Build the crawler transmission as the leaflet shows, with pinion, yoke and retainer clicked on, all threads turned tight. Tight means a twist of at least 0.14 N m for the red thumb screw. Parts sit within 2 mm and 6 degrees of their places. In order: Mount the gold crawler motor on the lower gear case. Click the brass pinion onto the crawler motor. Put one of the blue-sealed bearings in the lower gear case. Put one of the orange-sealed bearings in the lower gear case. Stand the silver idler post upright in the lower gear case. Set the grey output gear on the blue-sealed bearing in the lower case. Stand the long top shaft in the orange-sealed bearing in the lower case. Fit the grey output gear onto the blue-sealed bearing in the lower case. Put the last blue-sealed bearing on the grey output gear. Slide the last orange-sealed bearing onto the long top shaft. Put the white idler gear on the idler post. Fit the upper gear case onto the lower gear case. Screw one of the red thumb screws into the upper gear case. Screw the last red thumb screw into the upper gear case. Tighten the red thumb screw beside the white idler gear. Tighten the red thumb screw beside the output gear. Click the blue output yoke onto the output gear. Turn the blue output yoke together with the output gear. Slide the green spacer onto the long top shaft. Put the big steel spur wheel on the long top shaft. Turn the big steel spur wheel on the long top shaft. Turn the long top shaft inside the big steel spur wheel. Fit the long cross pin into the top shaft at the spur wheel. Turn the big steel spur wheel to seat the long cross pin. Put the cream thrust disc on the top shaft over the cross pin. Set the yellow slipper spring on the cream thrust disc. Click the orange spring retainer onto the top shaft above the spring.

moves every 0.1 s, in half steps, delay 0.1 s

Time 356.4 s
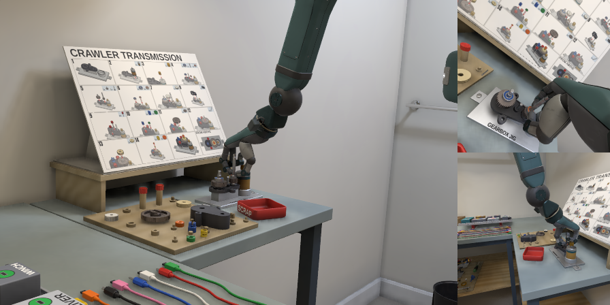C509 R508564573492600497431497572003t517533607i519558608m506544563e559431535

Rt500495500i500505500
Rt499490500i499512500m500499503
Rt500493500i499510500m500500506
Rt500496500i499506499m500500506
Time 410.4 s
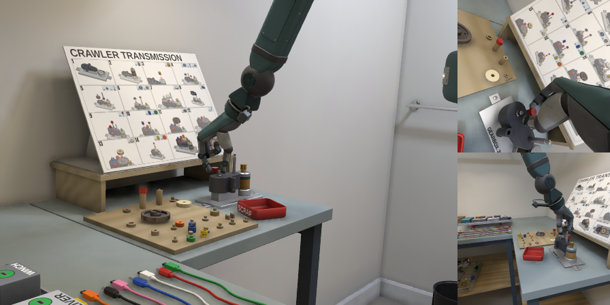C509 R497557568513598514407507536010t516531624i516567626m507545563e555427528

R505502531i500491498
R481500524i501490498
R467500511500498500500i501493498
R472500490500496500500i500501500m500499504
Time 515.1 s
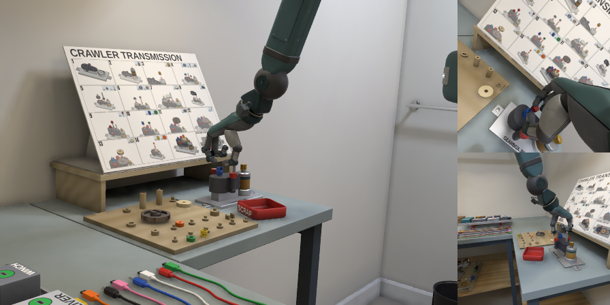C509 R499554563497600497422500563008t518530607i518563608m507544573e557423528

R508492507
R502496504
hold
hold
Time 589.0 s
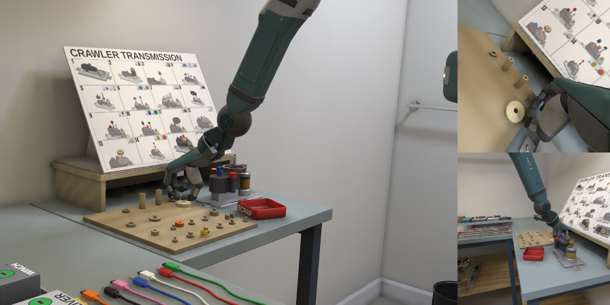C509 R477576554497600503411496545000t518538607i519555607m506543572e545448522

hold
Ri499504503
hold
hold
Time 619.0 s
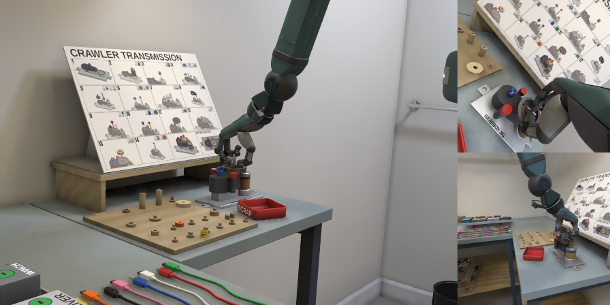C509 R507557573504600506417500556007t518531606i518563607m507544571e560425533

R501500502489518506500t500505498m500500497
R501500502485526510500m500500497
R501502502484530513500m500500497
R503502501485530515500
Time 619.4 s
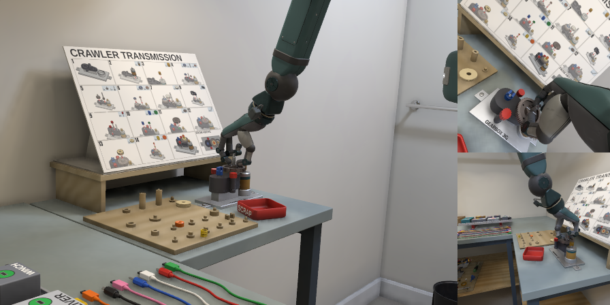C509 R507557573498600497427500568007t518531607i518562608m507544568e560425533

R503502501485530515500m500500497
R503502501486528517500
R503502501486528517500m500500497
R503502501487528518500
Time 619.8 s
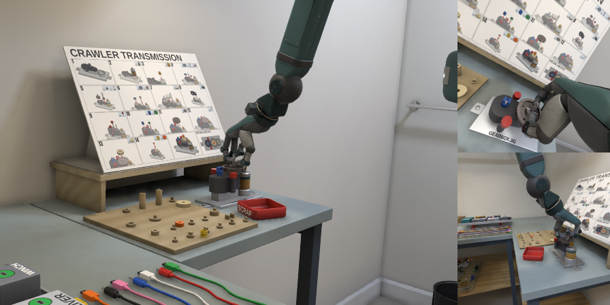C509 R507557572485598489443500582007t518531607i518562608m507544564e561425534

R503502501490528519500
R503502501490526519500m500501499
R503502501490526519500
R503502501491526521500
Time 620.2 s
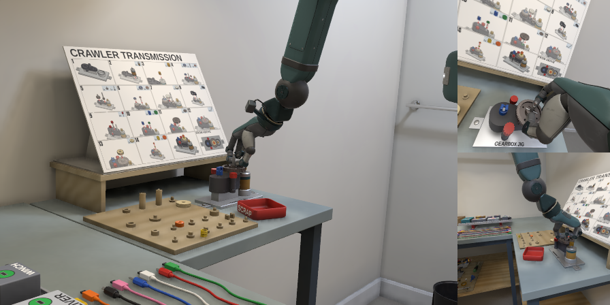C509 R507557572469594486460500591008t518531607i518562608m507544563e561426535

R503502501492524523500
R503502501493524524500
R502502499493524524500
R502502499495518521500
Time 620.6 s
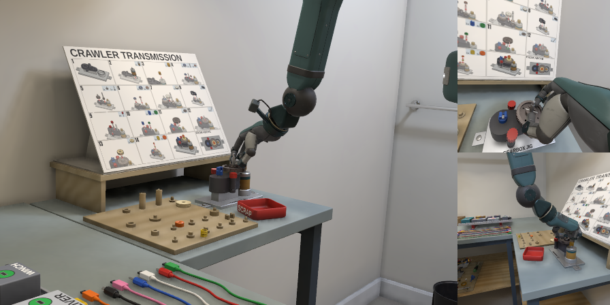C509 R507557572451586488476500597008t517531607i518562608m507545563e560429536

R502500499497508511500
hold
R500500500500500500500
hold
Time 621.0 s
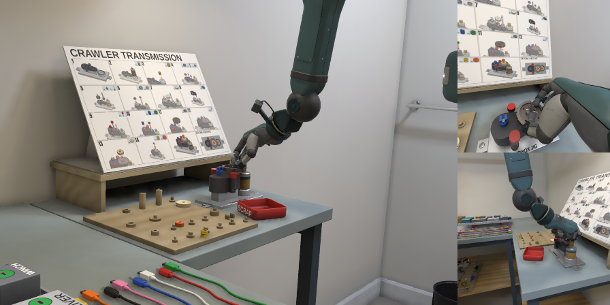C509 R507557572446583489480500598008t518531607i518562608m507545563e560430536

hold
Rt500503499i500497499
Rt499500500i500499500
Rt500498500i500502500
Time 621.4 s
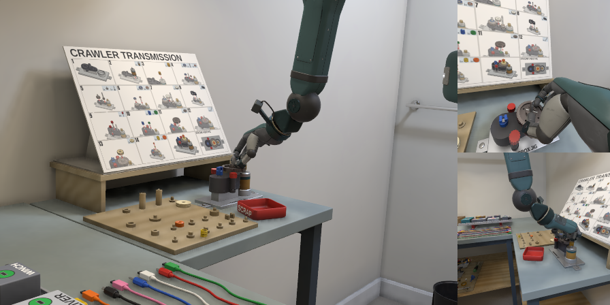C509 R507557572446583489480500598008t517531607i518562608m507545563e560430536

Rt500496500i500504500
Rt500497500
Rt500499500m500499505
R500500500501498497500m500498507
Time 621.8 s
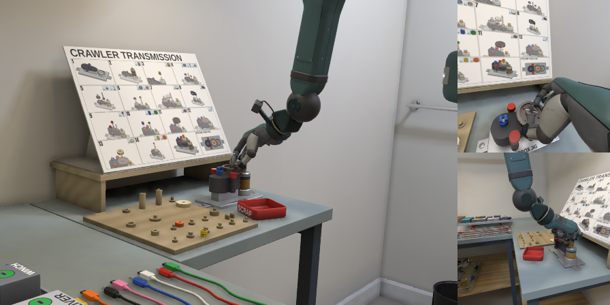C509 R507557572446584489480500598013t517527607i518566608m507544564e560430536

R500500500505492493500m500498507
R498498501508488489500m500500506
R498498501509482484500m500501505
R498498501512480480500
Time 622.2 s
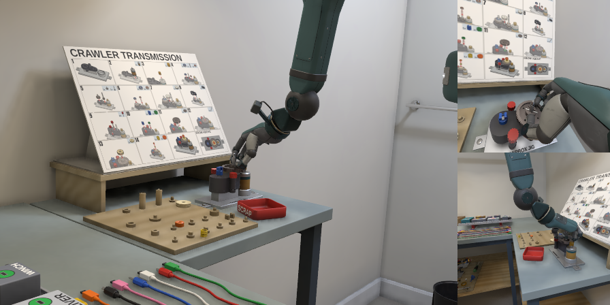C509 R507557572454588489472498596012t517528607i518566608m507543572e560429536

R496498500514476479500
R497498499514476479500
R497498499512476480500
R497498499512474480500
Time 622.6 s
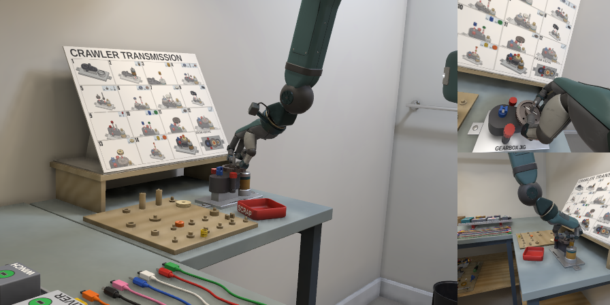C509 R507557572469595490455495589012t517528607i518566608m507544574e561427535

R497498499512474480500
R497498499512474480500
R497500499512474480500
R497500499512472480500
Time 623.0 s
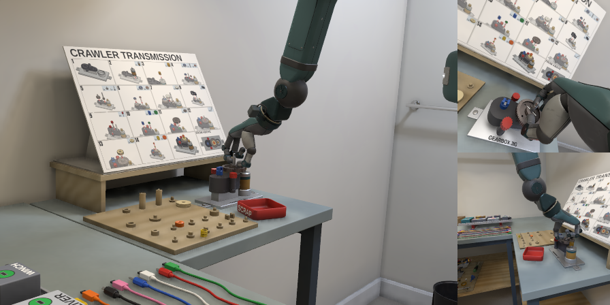C509 R507557572485599494438495579012t517528607i518566608m507544574e560425534

R497500499512472480500
R497498499509476484500
R497500499509480486500
R497500499508482489500
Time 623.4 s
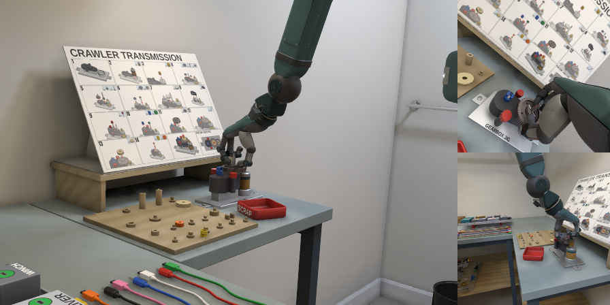C509 R507557573497600500425498566012t517528607i518566608m507544574e560425533

R500500500506486490500
R500498500503492494500
R500500500501496497500
hold
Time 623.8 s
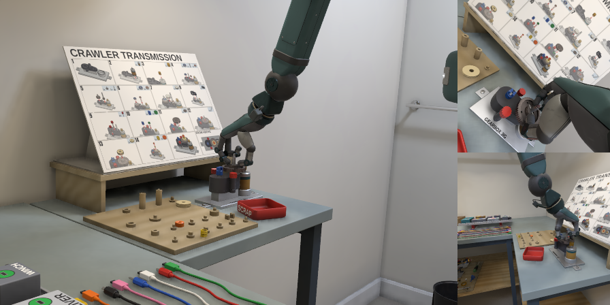C509 R507557573502600503420500561012t517528607i518566608m507544574e560425533

hold
hold
Rt500505500i500494500
hold
Ri500494500
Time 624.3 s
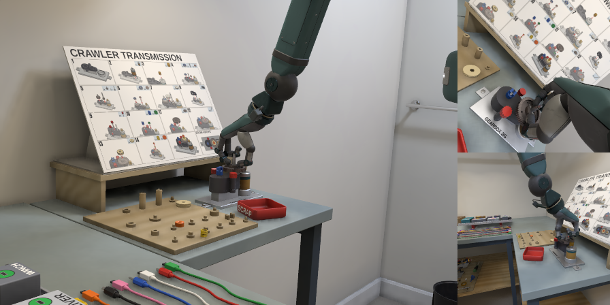C509 R507557573502600503420500560008t517530607i518563609m507544574e560425533

Rt500499499i500498499
Rt501502498i501497497m500500499
Ri501496497m500500497
R500500500496506502500t501504498
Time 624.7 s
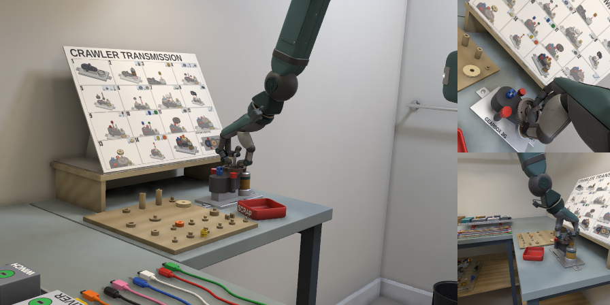C509 R507557573502600503420500561008t518530606i518562608m507544573e560425533

R503500501489518508500t500504498i501495498m500500497
R503500501485528515500t500504498m500500497
R503500501483532516500t500505498i501494498m500500497
R503500501484532517500m500500497
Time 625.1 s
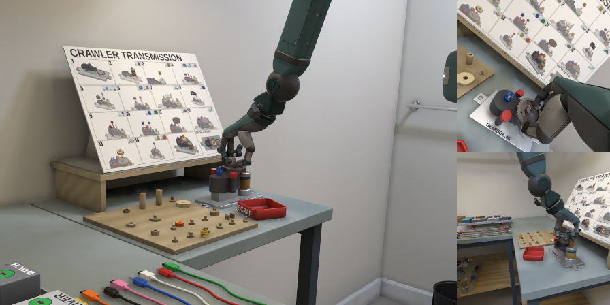C509 R507557572494600494432500573007t518530607i518562608m507544569e560425533

R502500504486530517500
R503502501487530518500t500505497m500500497
R503502501488530520500
R504502500486530521500i501494497m500500497
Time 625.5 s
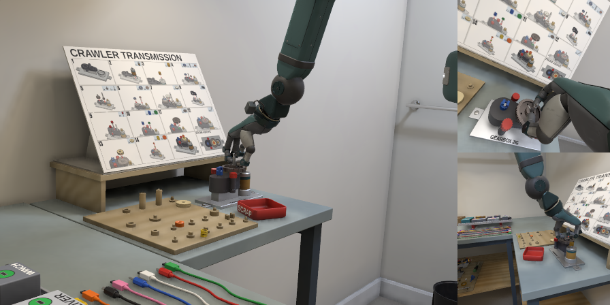C509 R507557572479597488449500586007t517530607i518562608m507544566e561425534

R503502501489528522500
R503502501490528524500
R504502498491526525500m500501499
R504502498491526525500
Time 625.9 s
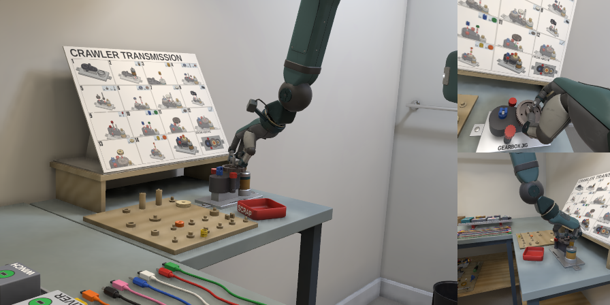C509 R507557572460591486467500595007t517531607i518562608m507544564e561427535

R502502499492524527500
R503502501493522529500
R503502501493522529500
R502502499494516523500
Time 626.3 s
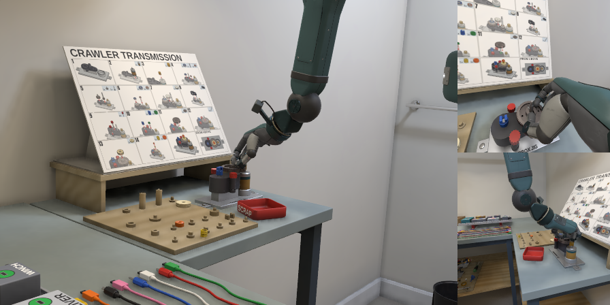C509 R507557572441580490484500599008t517531607i518562608m507545563e560431536

R502502499498508513500
hold
hold
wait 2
Rt500503499i500497499
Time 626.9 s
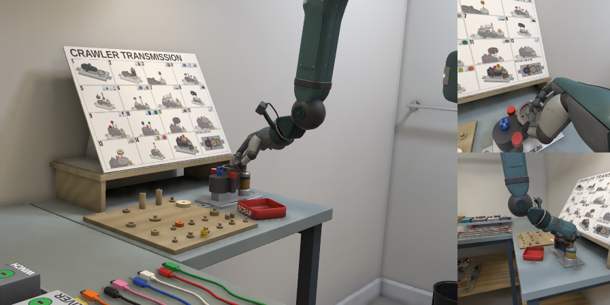C509 R507557572436577492487500599008t517531607i518562608m507545563e560433537

Rt499500500i500499500
Rt500498500i500502500
Rt500497500
Rt500498500
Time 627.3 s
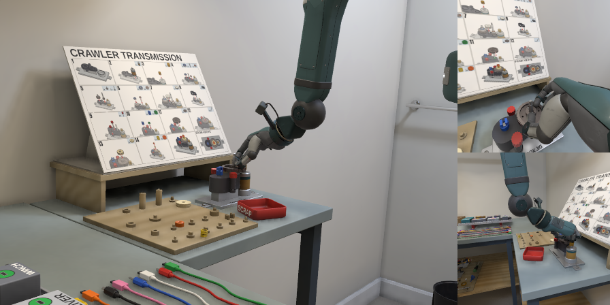C509 R507557572436577492487500599010t517529607i518563608m507545563e560433537

Rt501500500i499502500m500499503
R500498500503496496500t500501500m500500506
R498498501507492492500m500500506
R498498501510488488500m499500506
R498498501512484484500i500499499m499499505
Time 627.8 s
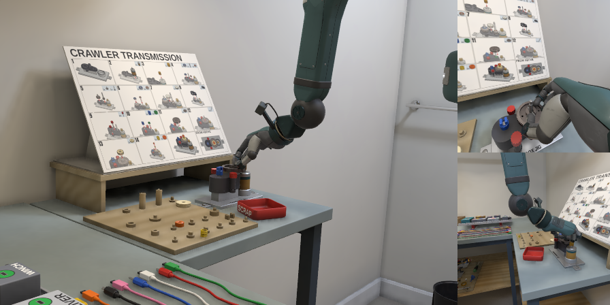C509 R507557572440579492484498599011t517529607i517565608m507544569e560432537

R498496501513482482500m500499504
R498496501514482483500m500500502
R497496499512482484500m500500501
R497498499512482484500
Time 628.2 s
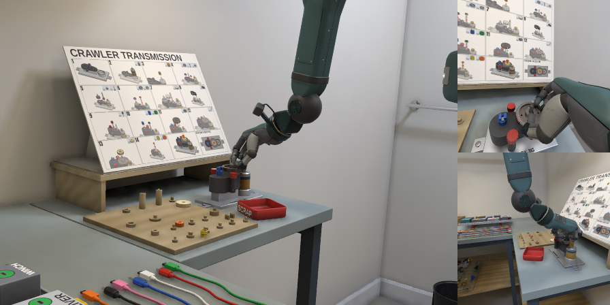C509 R507557573450587492471492595010t517529607i518565608m506543573e560430536

R498498501511482483500
R498496501511482483500
R497496499512482484500
R497498499512482484500
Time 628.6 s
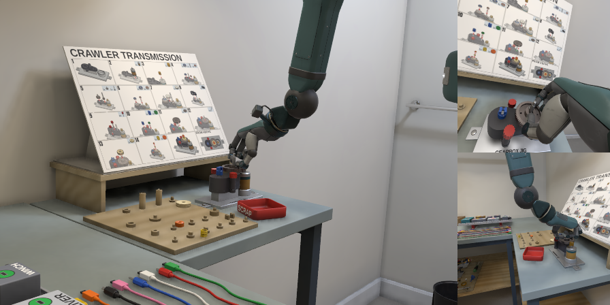C509 R507556573462592494458488590010t517529607i518565608m506543574e560428535

R497498499512482484500
R498496501512480484500
R497498499512480484500
R497498499512480484500
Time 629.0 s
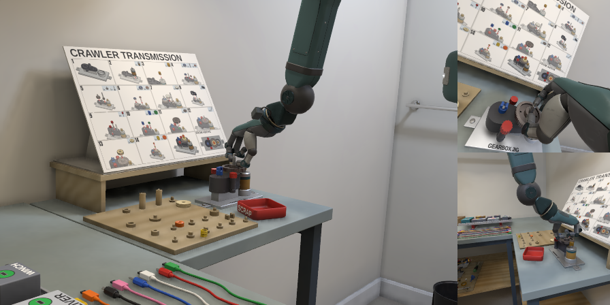C509 R507556573473596498445486582010t517529607i518565608m506543574e560426534

R497498499512480484500
R498496501510480485500
R497498499510480485500
R497498499510480485500
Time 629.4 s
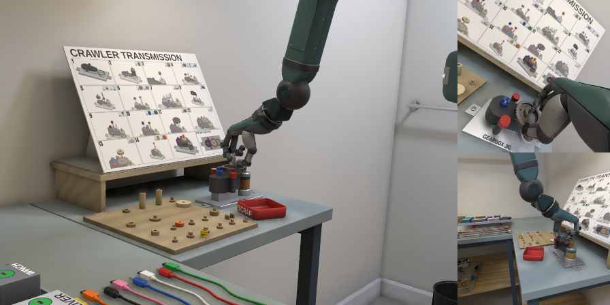C509 R507556573484599503432487572010t517529607i518565608m506543574e560425533

R497498499510480485500
R500498500510480485500
R500498500512480484500
R497498499512478484500
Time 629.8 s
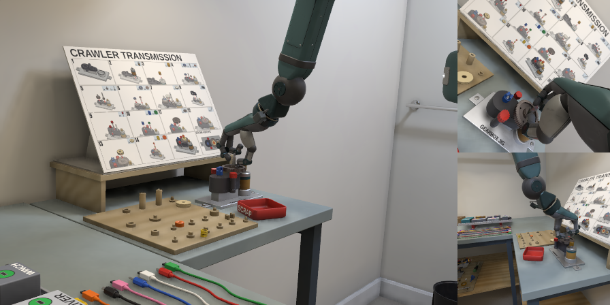C509 R507556573494599509421490561010t517529607i518565608m506543574e560424533

R497498499510478485500
R497498499510480485500
R497498499510480485500
R497498499510478485500
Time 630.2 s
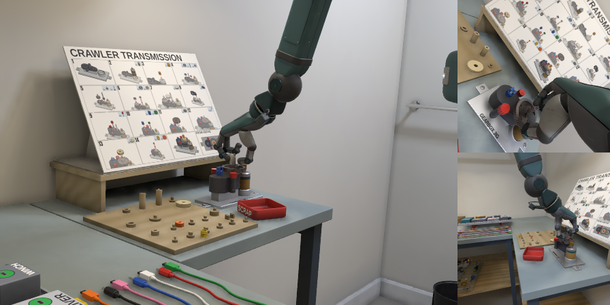C509 R507555573503599517412494547010t517529607i518565608m506543574e560424532

R499498498510480488500
R499498498508484489500
R499500498505488493500
R500500500
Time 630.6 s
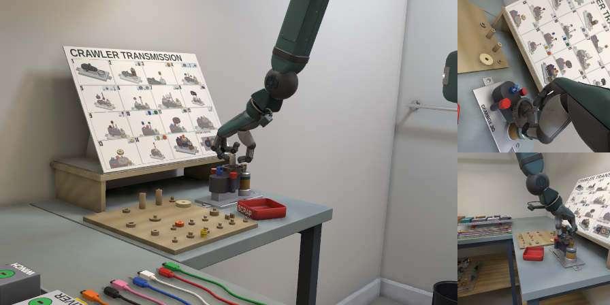C509 R507555573509597524406500535010t517529607i518565608m506543574e559423531

hold
hold
hold
Rt501505500i501495500
hold
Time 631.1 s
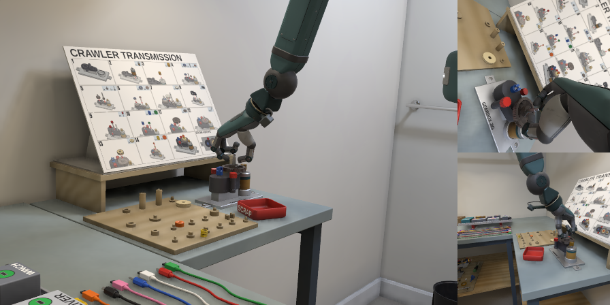C509 R507555573509596525406500534008t517530607i518564608m506543574e559423531

Rt500504500i500495500
Ri500495500
Rt500501500i501495500
Rt500502500i501495500
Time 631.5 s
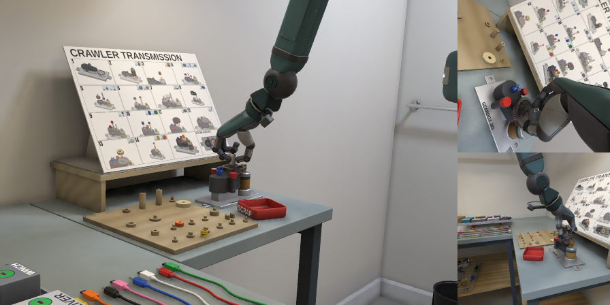C509 R507555573509596525406500534001t518534607i518557608m506543574e559423531

Rt500503500i501495500
Rt500499500i500497500
Rt500500498i500498498
Rt500503497i500497497m500500498
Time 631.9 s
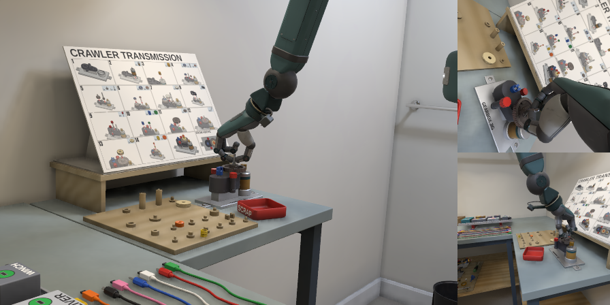C509 R507555573509596525406500534000t517534607i519554608m506543574e559423531

R500500500498502501500t501505497i501497497m500500497
R500500500493512504500t501506498i501496498m500500497
R501498502485522506500m500500497
R501498502481528508500m500500497
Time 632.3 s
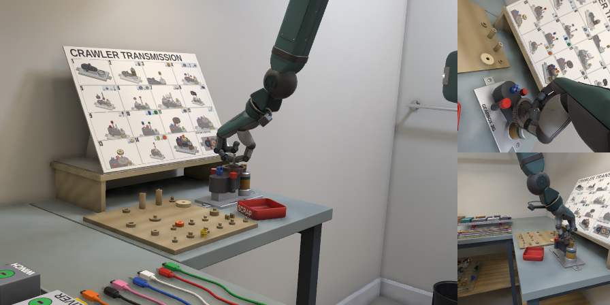C509 R507555573508598519409500541000t518536606i519554607m506543570e560423531

R501500502481528510500m500500497
R501500502481528510500m500500497
R503500501483528511500
R503500501483530511500m500500497
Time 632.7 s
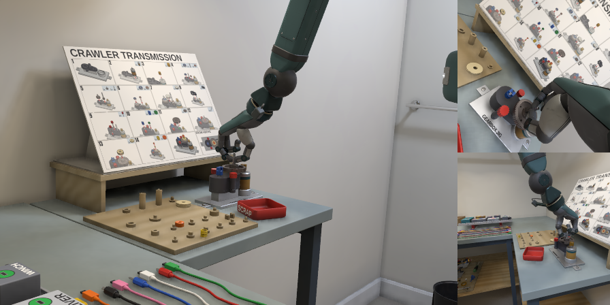C509 R507555573503600505419500558000t518536606i519554608m506543567e560423532

R503500501484530513500
R501500502484530513500
R502500499485528515500m500501498
R502500499486528517500
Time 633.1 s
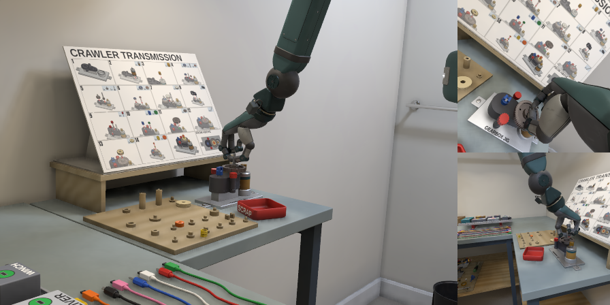C509 R507555573493600494433500574000t518536606i519554608m506544564e561423533

R503500501486528517500
R501500502487528518500
R502500499490524515500
R500500500496508505500
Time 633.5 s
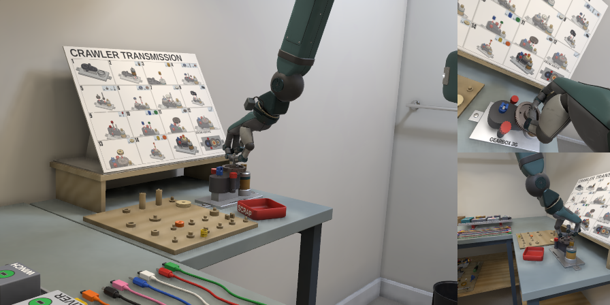C509 R507555573479597488448500586000t518536606i519554608m506544563e561424534

R500498500503492494500
R500498500505490493500t500502499i500496498m500501500
Rt500501500i500498499m500500501
Rm500500503
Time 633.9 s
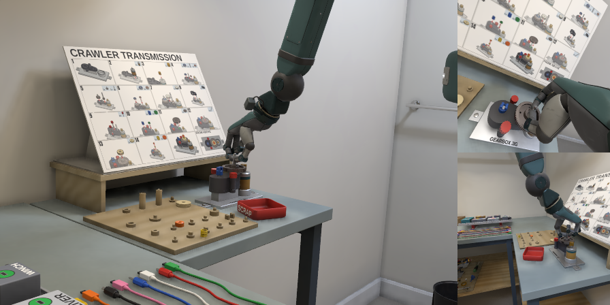C509 R507555573483598488445500584000t518535606i519554608m506545563e561424534

Rt500502499
Rm500500503
hold
Rt500502499
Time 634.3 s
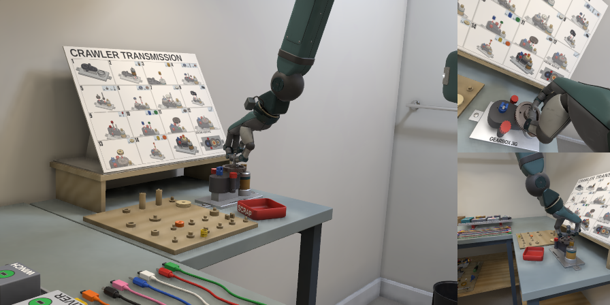C509 R507555573483598488445500584000t518535607i519554608m506544567e561424534

Rt500501500i500499500m500500499
Rt500499500i500501500
Rt500496501i499503500
Rt500494500i499505499
Rt499485500i498518499m500500502
Rt499489499
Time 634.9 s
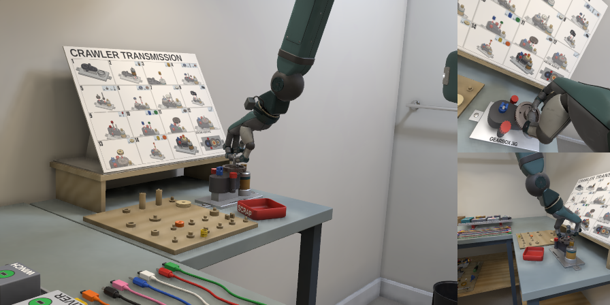C509 R507555573483598488445500584010t517528607i518562608m506544566e561424534

Rm500500506
Rm500500506
Rt500499500m500500505
Rm500500503
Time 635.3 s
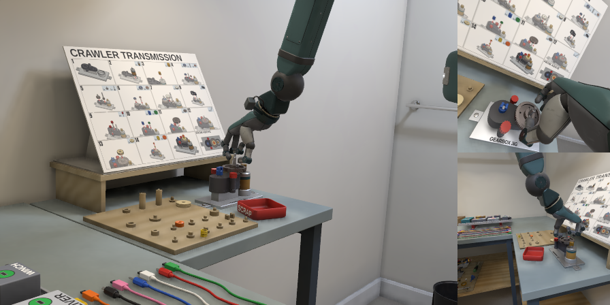C509 R507555573483598488445500584023t517521606i517573607m506544573e561424534

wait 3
R499500498500498500500
R497496499503494496500
R498490501506490494500
R498486501507486492500
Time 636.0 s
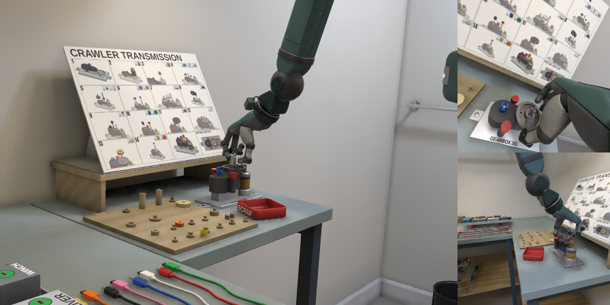C509 R507555573485598489443500582023t517520606i517574607m506544574e561423533

R499486498507484492500
R499486498509484491500
R500484500509484491500
R500484500507484492500
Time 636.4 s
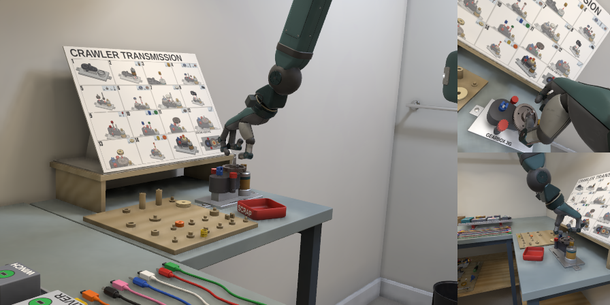C509 R507552573492599494434499575023t517520606i517574607m506544574e562420532

R499486498507484492500
R497486499507484492500
R501486502507486492500
R508490507504492495500
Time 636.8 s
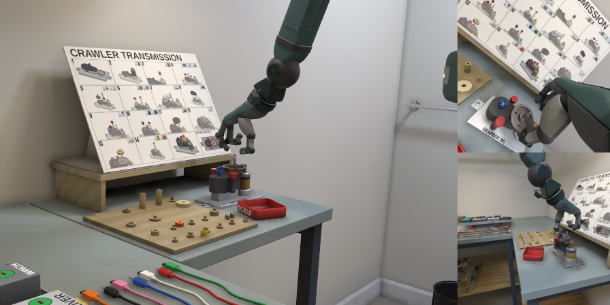C509 R507549573498600498426500567023t517520606i517574607m506544574e563418531

R515496510
R512498510502502499500
R505500504500500500500
hold
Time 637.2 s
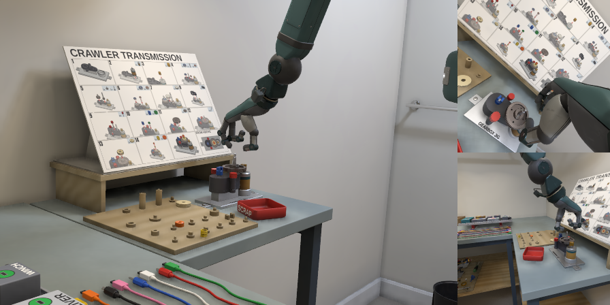C509 R509548575500600500425500566023t517520606i517574607m506544574e564417531

hold
hold
R499500498496508505500t501506500i501495500
R496500497491516509500t501512500i501489500
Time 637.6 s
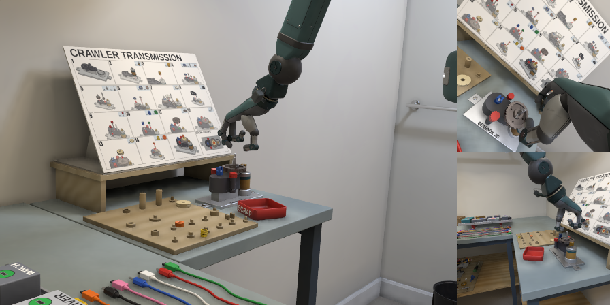C509 R509548574499600499426500567022t517521606i517573607m506544574e564417531

R495500496490520510500i501489501
R495502496489520513500t500501500i499500500
R494508494489520513500t500499499i500500499m500500498
R495518496490518510500t500499500i500497500m500500501
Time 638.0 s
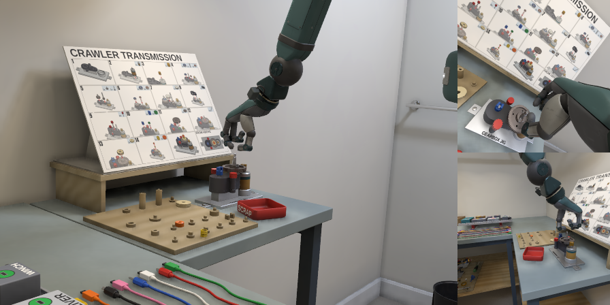C509 R507548573490599492437500577011t517529606i517566607m506544574e563418532

R496532497494512506500t500501500m500500501
R499542498t500503500
R500530500t500501499i500499499
Rt500504499i500497498m500500498
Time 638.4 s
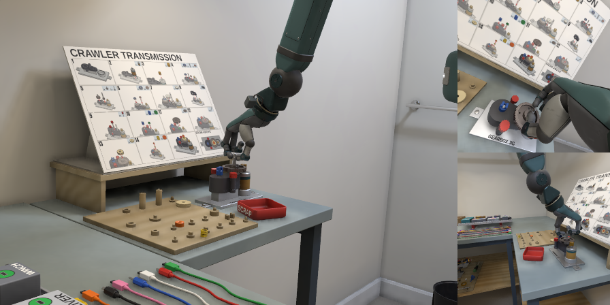C509 R507555573487599490441500580007t518531606i518562608m506544574e561423533

Rt500499500i500499500m500499500
R502500499500500500500t500501500i500497500m500500499
R500500500t500503501i500496501m500500501
hold
